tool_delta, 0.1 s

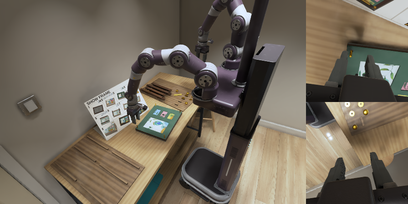R 328 552 1230, -1 100 0, -63 -1 78, 50. L -192 781 845, -1 100 0, 54 1 84, 35. Base. Camera 870, -6 60 80, 100 9 0

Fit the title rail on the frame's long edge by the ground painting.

R502499500500500500500 L500499501500500500500 B504479493
